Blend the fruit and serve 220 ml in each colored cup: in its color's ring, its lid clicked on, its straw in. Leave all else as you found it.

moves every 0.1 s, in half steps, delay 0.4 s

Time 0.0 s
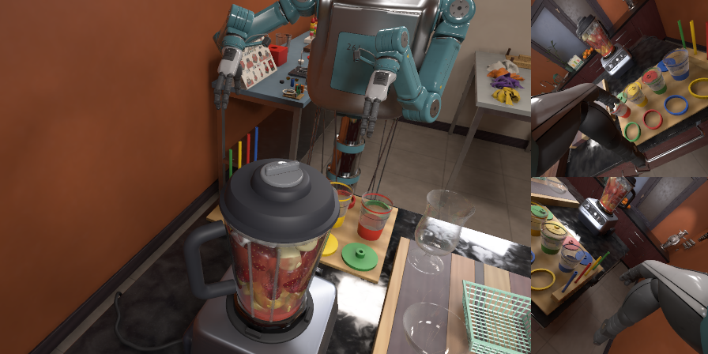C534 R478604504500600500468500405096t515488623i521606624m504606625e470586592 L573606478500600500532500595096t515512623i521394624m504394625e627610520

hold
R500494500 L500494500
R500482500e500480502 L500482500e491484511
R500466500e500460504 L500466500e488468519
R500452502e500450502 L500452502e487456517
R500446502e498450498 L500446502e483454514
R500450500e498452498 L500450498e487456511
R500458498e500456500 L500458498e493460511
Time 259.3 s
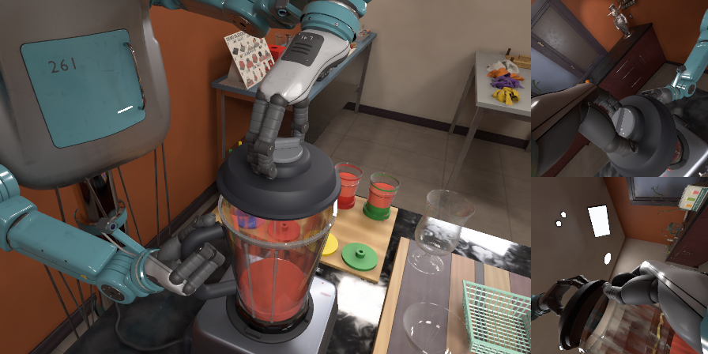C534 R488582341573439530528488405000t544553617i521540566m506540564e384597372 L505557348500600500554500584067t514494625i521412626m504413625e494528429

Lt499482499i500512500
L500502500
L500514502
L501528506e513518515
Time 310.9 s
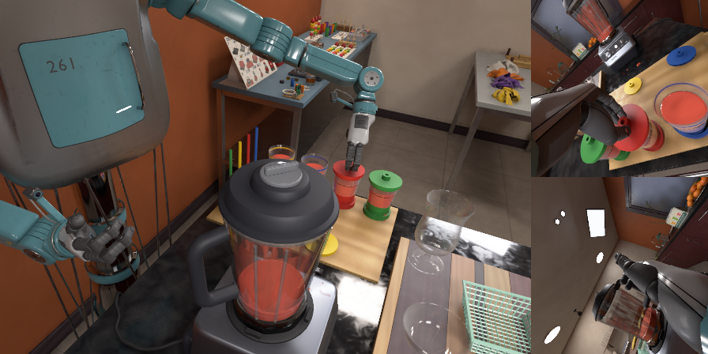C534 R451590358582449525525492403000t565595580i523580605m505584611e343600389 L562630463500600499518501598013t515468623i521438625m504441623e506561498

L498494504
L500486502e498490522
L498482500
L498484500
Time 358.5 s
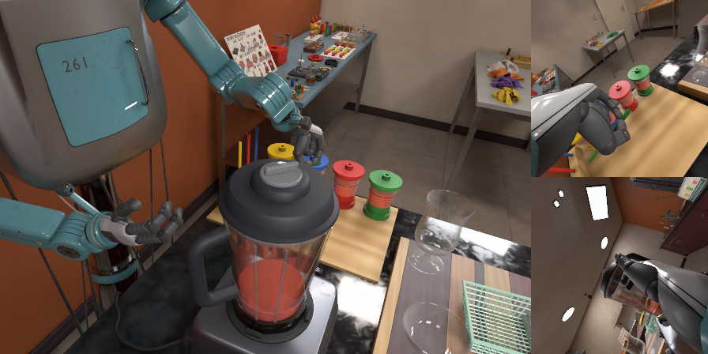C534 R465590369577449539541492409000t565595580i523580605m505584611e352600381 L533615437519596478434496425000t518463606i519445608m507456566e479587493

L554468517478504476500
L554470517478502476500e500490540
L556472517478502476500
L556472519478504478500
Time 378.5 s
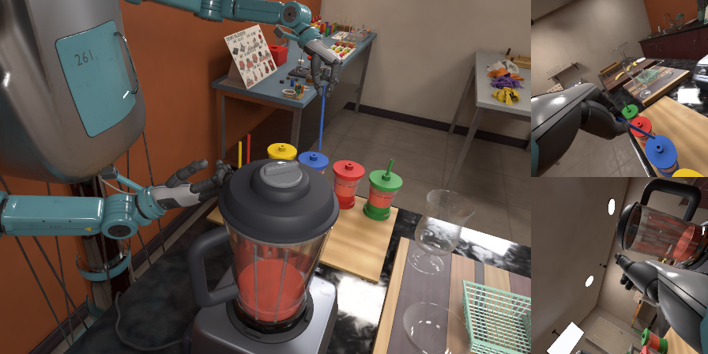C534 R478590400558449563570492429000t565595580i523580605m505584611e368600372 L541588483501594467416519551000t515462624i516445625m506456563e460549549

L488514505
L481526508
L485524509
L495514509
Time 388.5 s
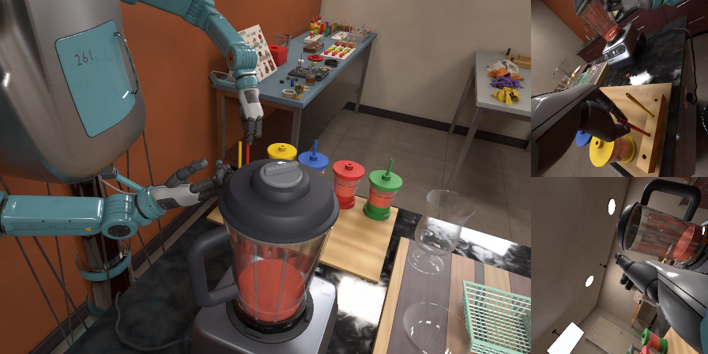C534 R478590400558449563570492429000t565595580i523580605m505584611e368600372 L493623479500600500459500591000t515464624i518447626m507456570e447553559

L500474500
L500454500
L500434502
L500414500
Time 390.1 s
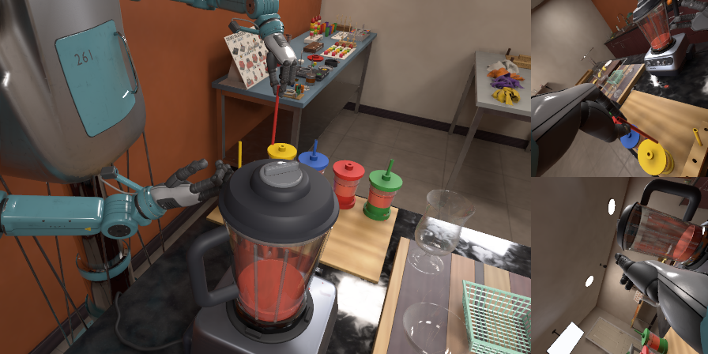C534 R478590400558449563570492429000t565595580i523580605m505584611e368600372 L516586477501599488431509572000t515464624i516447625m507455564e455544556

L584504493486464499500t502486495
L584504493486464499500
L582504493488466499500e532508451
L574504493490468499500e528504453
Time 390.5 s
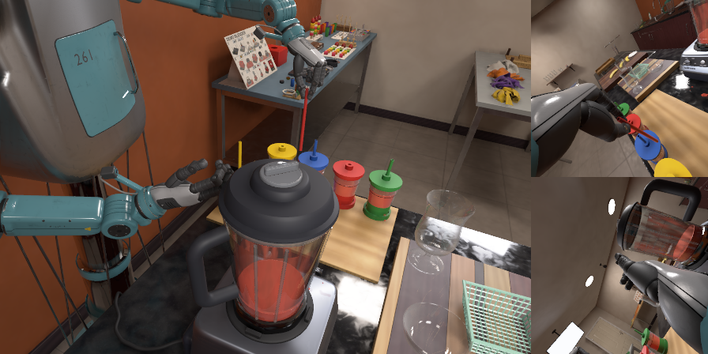C534 R478590400558449563570492429000t565595580i523580605m505584611e368600372 L535587475505598480415515550000t515464624i516447625m507455563e462548547

L564504494492472499500
L538504497496484498500
L512502499
Lt502489496i502512495
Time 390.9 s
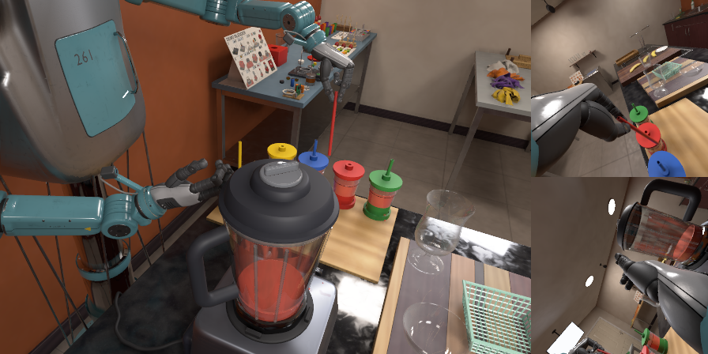C534 R478590400558449563570492429000t565595580i523580605m505584611e368600372 L550587473509596473406517528000t515463624i516447626m507455563e467550540

L498500500500500498500t502494498i502508497
Lt502495499i501506498
Lm500500501
hold
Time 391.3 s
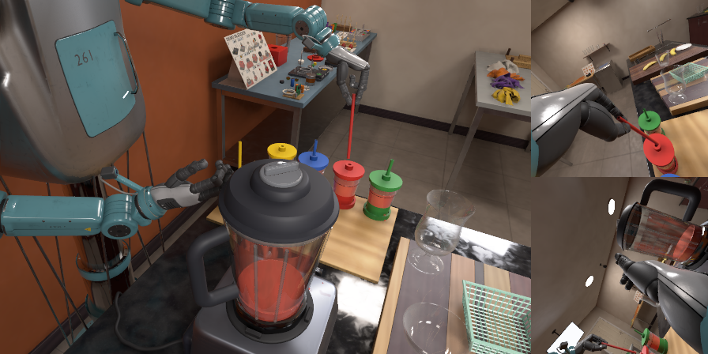C534 R478590400558449563570492429000t565595580i523580605m505584611e368600372 L559588472514595470403519515000t515463624i516447626m507455563e470550533

hold
L508514499
L514524499
L510522499
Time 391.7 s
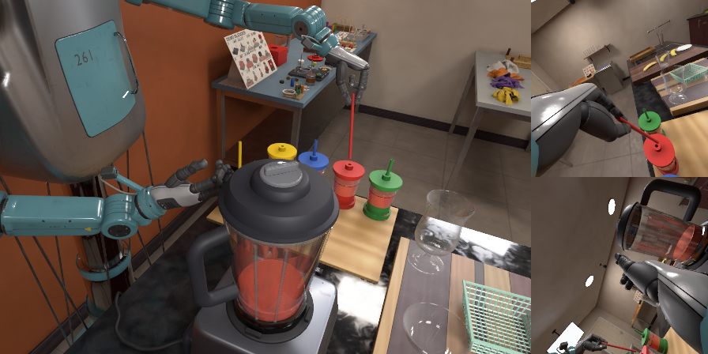C534 R478590400558449563570492429000t565595580i523580605m505584611e368600372 L559588472514594470403519515000t516465624i516447626m507455563e470550534

L505514506
L501510508
L499508508
L499508506
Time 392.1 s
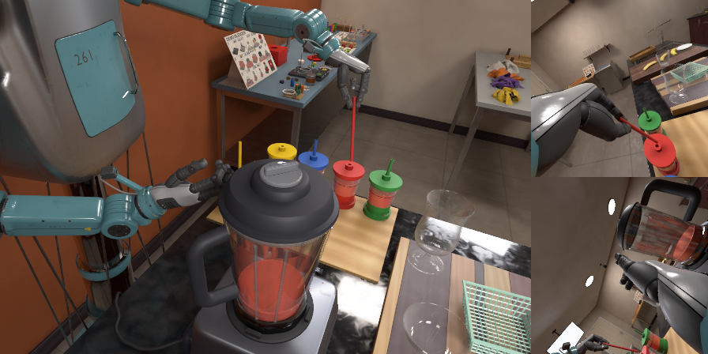C534 R478590400558449563570492429000t565595580i523580605m505584611e368600372 L561590472514594470403519515000t516465624i516447626m507455564e470551532

L500508502502500500500
L501504488510500503500
L503502470520500504500t500492497i501508497
L506502457526500504500t501491497i502509497
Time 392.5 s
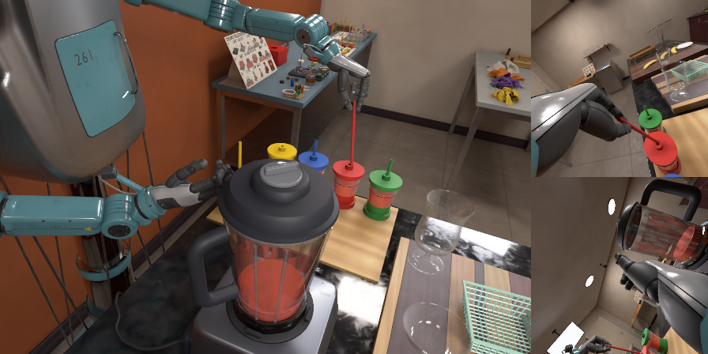C534 R478590400558449563570492429000t565595580i523580605m505584611e368600372 L561593473514594470403519515000t516465624i516447626m507455564e470552532

L506506457526500504500t501490497i502511496m500500499
L504504474516500503500t501491497i502510496
L501500492506500499500t501490496i502511495
Lt499499501i499499501m500501511
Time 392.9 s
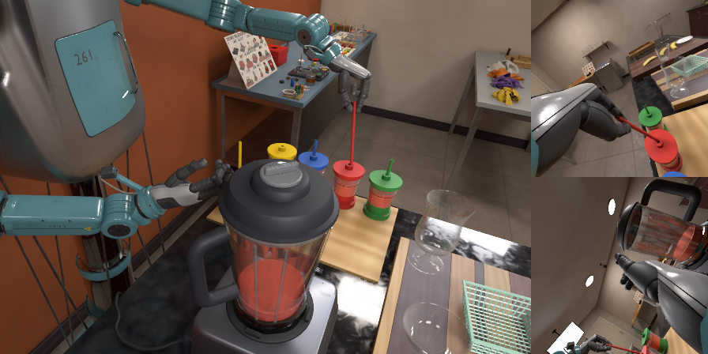C534 R478590400558449563570492429000t565595580i523580605m505584611e368600372 L561593472513596477403517516000t516464624i516447626m507455564e472551529

hold
L500500498502500500500t499498501
L503506486510500501500t500496500
L504516474516500503500t501495499i501505499m499500500
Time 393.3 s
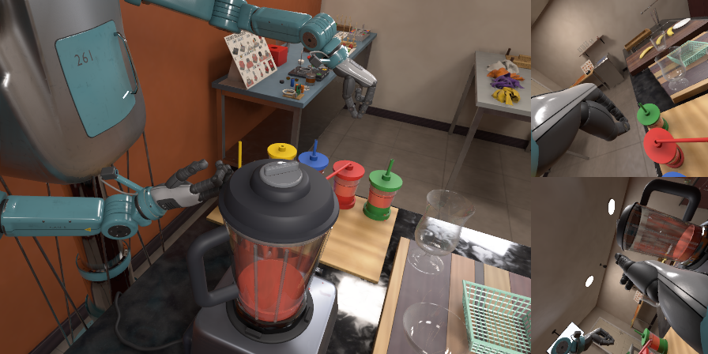C534 R478590400558449563570492429000t565595580i523580605m505584611e368600372 L562594466511599489403513518000t516461623i518451625m507455563e475550521

L502522480m500500497
hold
Lm500500497
L500500502500500500500m500500497
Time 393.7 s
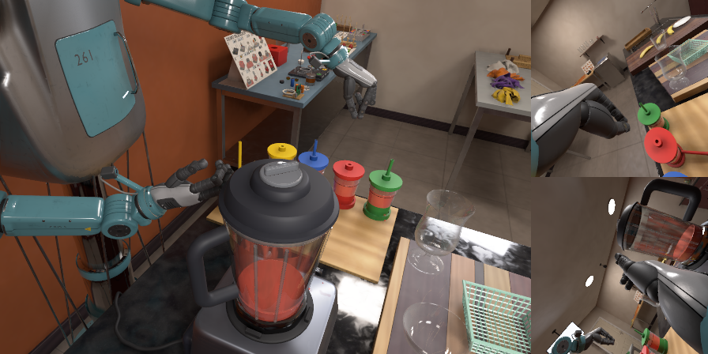C534 R478590400558449563570492429000t565595580i523580605m505584611e368600372 L562595465511599492403513519000t515461625i517449626m507456574e476549519

L500500500
Li500504499m500500498
L500500500
Lt500500499i500500499m500500501
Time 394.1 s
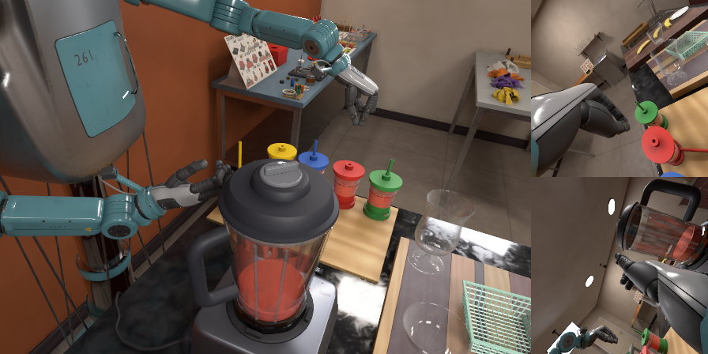C534 R478590400558449563570492429000t565595580i523580605m505584611e368600372 L562598463510599497402511519000t515460625i517449625m506456571e476550515

Lt500507500i499492501m500500504
Lt500511499i498483501m500500505
Lt500511500i499487500m500500504
Lt500507500
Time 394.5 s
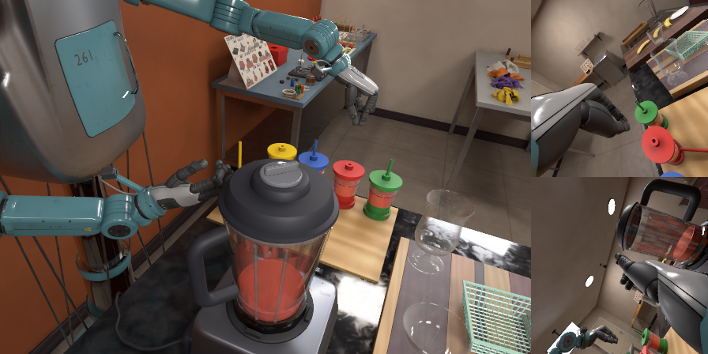C534 R478590400558449563570492429000t565595580i523580605m505584611e368600372 L562598463510599497402511519000t515460625i517449626m506456568e476550515

Li500498499m500500501
hold
hold
hold
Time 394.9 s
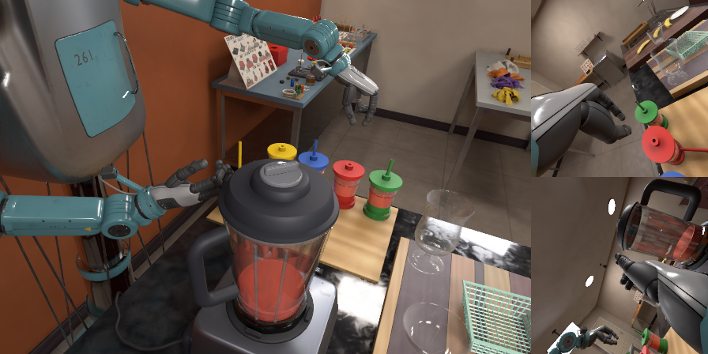C534 R478590400558449563570492429000t565595580i523580605m505584611e368600372 L562598463510599497402511519010t515471624i515436626m506456573e476550515

hold
Lt500503501i499494502
Lt500514502i499482502
Lt500528501i500472501
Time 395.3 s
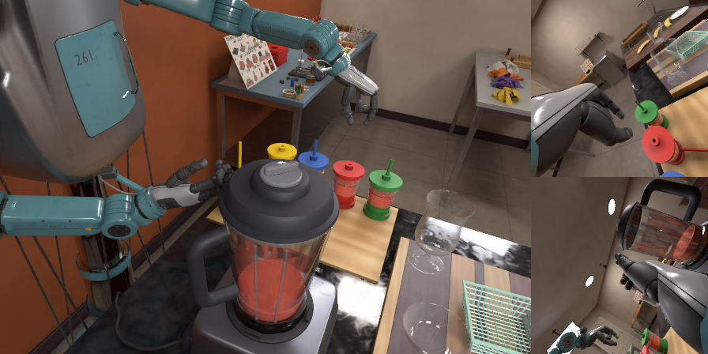C534 R478590400558449563570492429000t565595580i523580605m505584611e368600372 L562598463510599497402511519012t515472624i515435625m506456574e476550515

Lt500531499i500467497
Lt500527497i501476496
Lt500516497
hold
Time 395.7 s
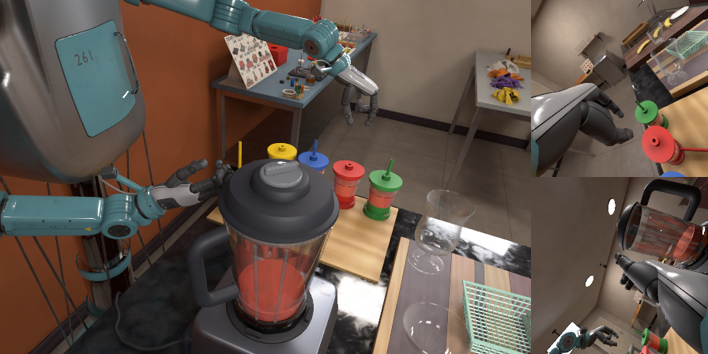C534 R478590400558449563570492429000t565595580i523580605m505584611e368600372 L562598463510599497402511519019t515476625i515428627m506456574e476550515

hold
L480518474508510499500t500498501i500503501
L459538447516520497500t500492501i499509501
L448550432522526496500t500488501i499513501
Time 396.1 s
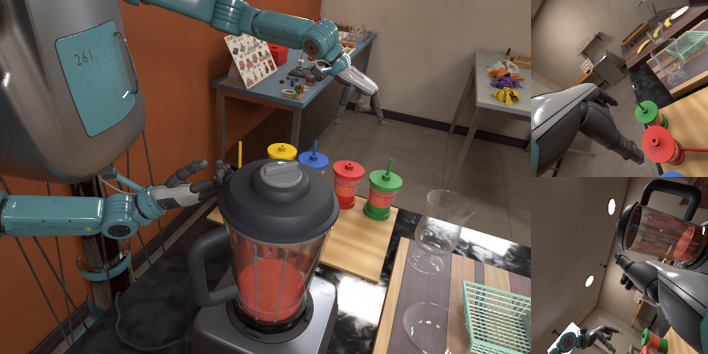C534 R478590400558449563570492429000t565595580i523580605m505584611e368600372 L562598463510599497402511519069t515510624i515396624m506456574e476550515

L443554429524528496500t500487501i500510500
L439558425524530496500
L439560425522530496500i500506490
L439558427522530496500t500499497i500510484e496518454
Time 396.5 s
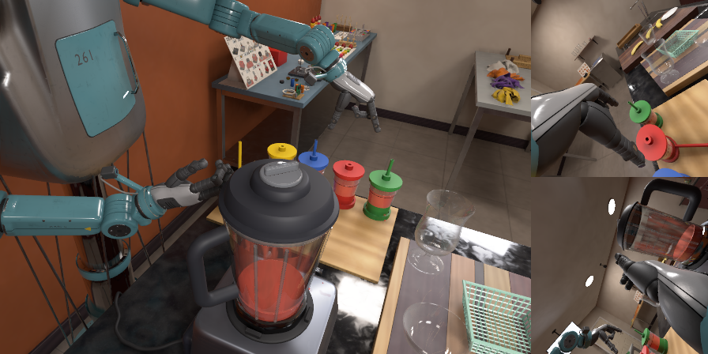C534 R478590400558449563570492429000t565595580i523580605m505584611e368600372 L558602458511599502404510527067t515510624i515400626m506456574e476552513

L441556429522528496500t500496493i501510483
L450546438520524496500t500491487i501509490
L460538451516518499500t501489483i502510496
L478520474508510499500t500490487i501510499
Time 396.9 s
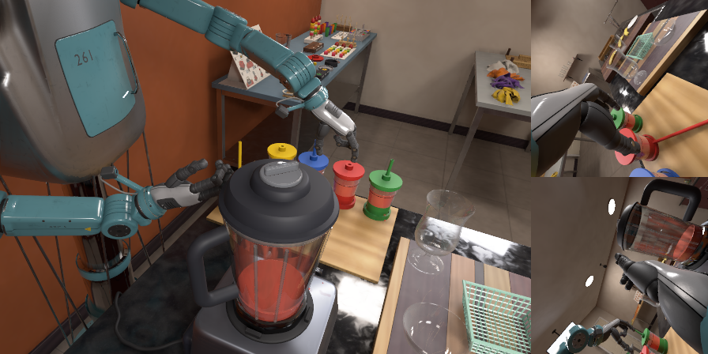C534 R478590400558449563570492429000t565595580i523580605m505584611e368600372 L546614443517597516413507548047t515496625i515412624m506456574e475557506

L493508491502504500500t501490493i501505500
Lt501490498i501505500
Lt501489499i500504500
Lt500497500i500502499
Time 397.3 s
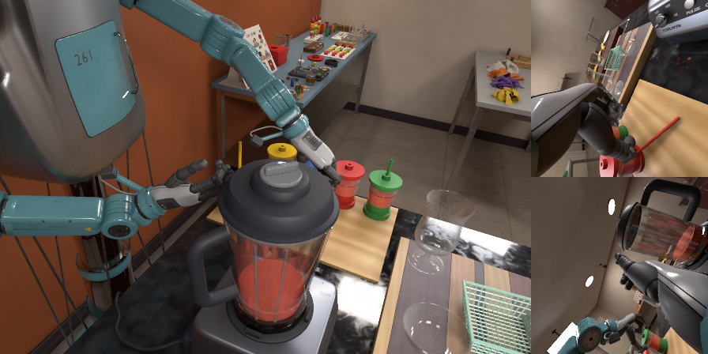C534 R478590400558449563570492429000t565595580i523580605m505584611e368600372 L534625429523593527424500565028t516485610i517428608m506456574e473561494

R500508500e501508494 L500508500t500505500i500501500e494520501
R500522500e505520486 L500522500t500501500i500501500e486552499
R500538500e506534481 L500540502t501498500e480574498
R500550500e509540483 L500550500e479580494
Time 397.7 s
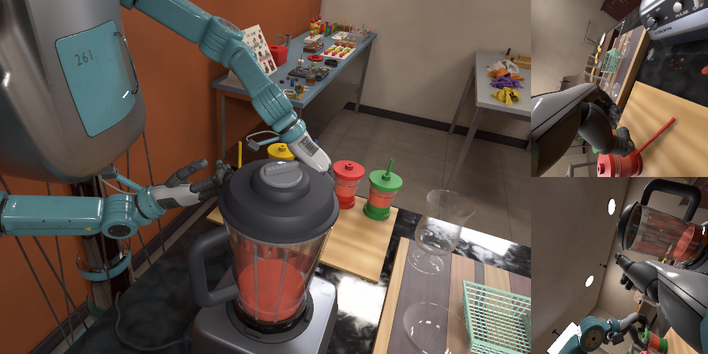C534 R478590400558449563570492429000t565595580i523580605m505584611e368600372 L534625428523593527424500565015t517475606i518434608m506456574e473561494

R500552500e507542487 L500552500t500496500i500501500e481574492
R500546500e507540489 L500546500t500495498i501505498m500500499e485566493
R500542500e505540490 L500542500t501490496i502511495m500500497e488562495
R502542500e503540490 L500540500t500499500i500500501m500500501e488562495
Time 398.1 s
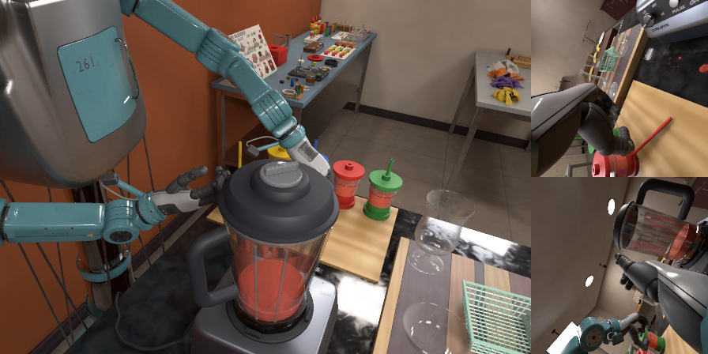C534 R478595400558449563570492429000t565595580i523580605m505584611e369604369 L534630429523593527424500565014t517475607i517435608m506456574e470571494

R500540500e503540490 L500540500i499496502e487562493
R500532500e501538490 L500532500m500500502e487560493
R500520500e499532490 L500520500e487552493
R500506500e499516492 L500506500e489530493
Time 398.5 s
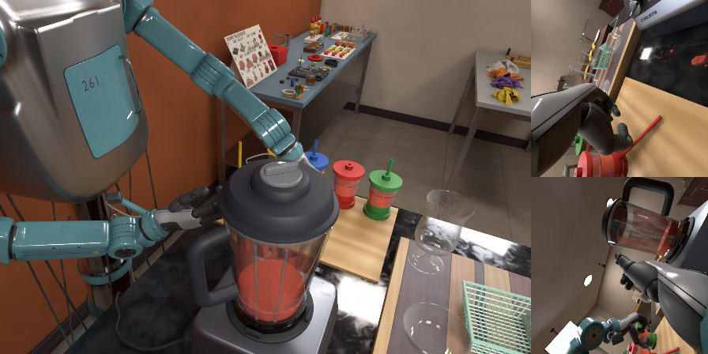C534 R478605400558449563570492429000t565595580i523580605m505584611e370613367 L534640429523593527424500565006t518468605i518440606m506456573e467586493

hold
hold
hold
hold
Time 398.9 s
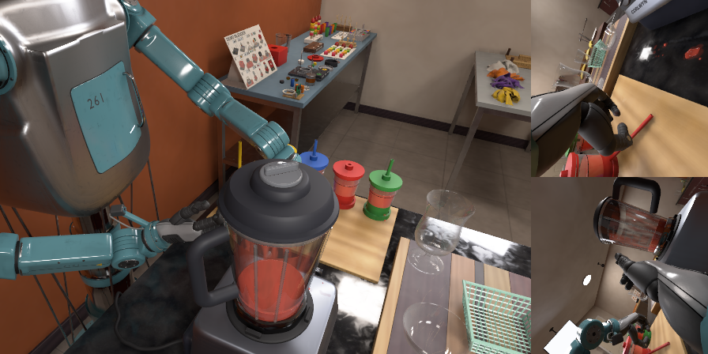C534 R478613400558449563570492429000t565595580i523580605m505584611e371622364 L534647429523593527424500565009t517470606i518436608m506456574e463600491

L500526502
L502550504
L502556504
L500548504
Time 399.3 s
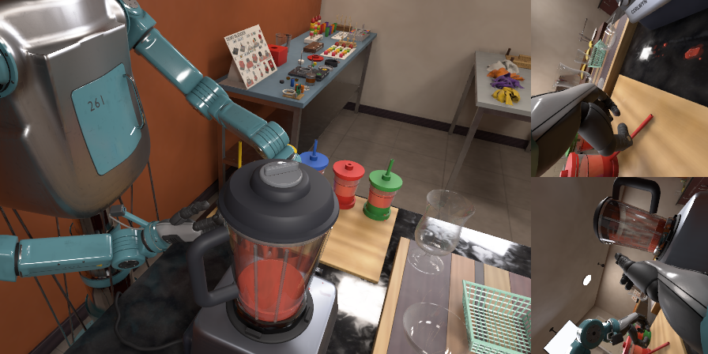C534 R478612400558449563570492429000t565595580i523580605m505584611e371621364 L534647429523593527424500565009t517470606i518436608m506456574e463599491

L500540502
L500532500
L500522500
L500512500
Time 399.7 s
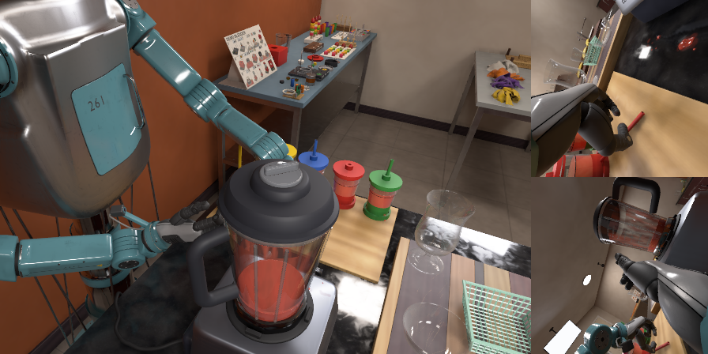C534 R478612400558449563570492429000t565595580i523580605m505584611e371621364 L535655429523593527424500565009t517470606i518436608m506456574e462601489

L500506500
L498506500
L498506500
hold
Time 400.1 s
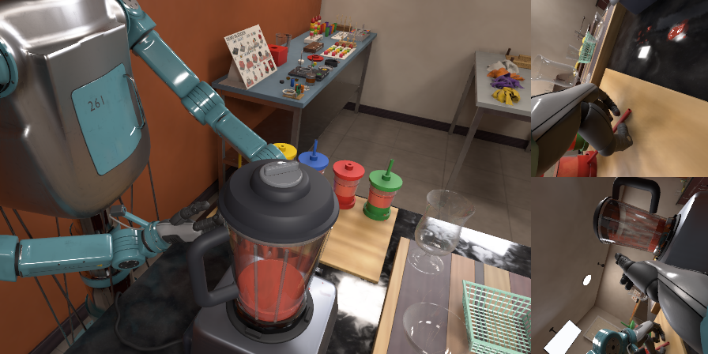C534 R478612400558449563570492429000t565595580i523580605m505584611e371621364 L535662430523593527424500565009t517470606i518436608m506456574e460602487

Li500499501
hold
Lt501498500i500502501
Lt500495500i500504501
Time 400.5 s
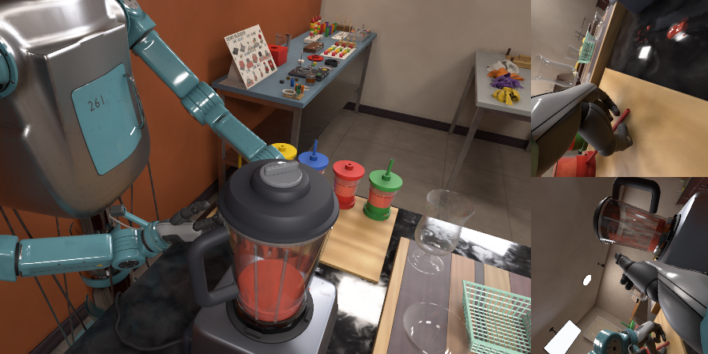C534 R478612400558449563570492429000t565595580i523580605m505584611e371621364 L535663430524593527424500565009t517470606i518436607m506456574e460602487

hold
Li500504500
Lt500498500i500504500
Li500504500
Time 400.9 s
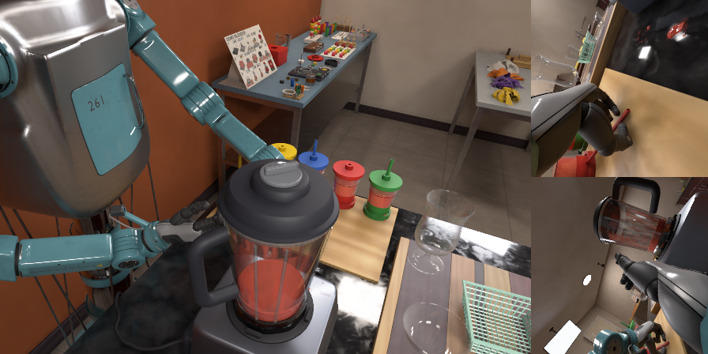C534 R478612400558449563570492429000t565595580i523580605m505584611e371621364 L535663429524593527424501565008t517469606i518437607m506456574e460602487

Lt500498500i500504501
Li500504501
Lt500498500i500504501
Lt501501500i500501500
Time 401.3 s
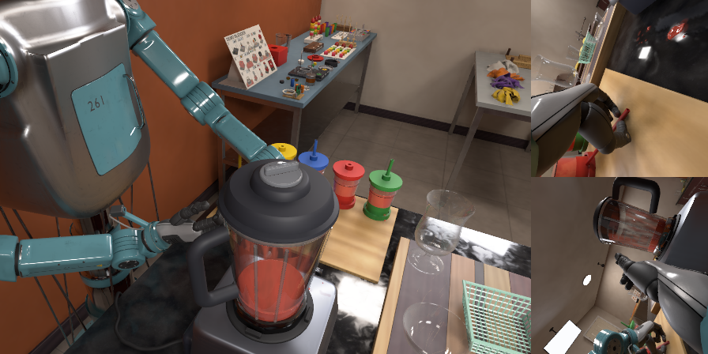C534 R478612400558449563570492429000t565595580i523580605m505584611e371621364 L535663429524593527424501565002t517465606i518441607m506456574e460602487

Lt501499499i500501499m500500498
Lt501498498i501502498m500500497
Lt500497498m500500497
Li500503500m500500497
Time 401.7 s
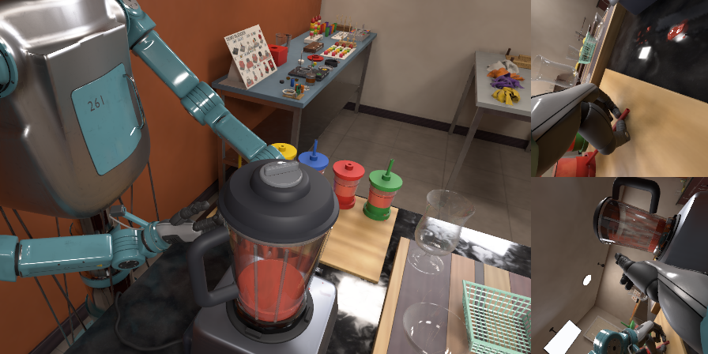C534 R478612400558449563570492429000t565595580i523580605m505584611e371621364 L535662429524593527424501565000t517464606i519444608m506456574e460602487

Lt500498499m500500497
Lm500500497
hold
Lm500500497
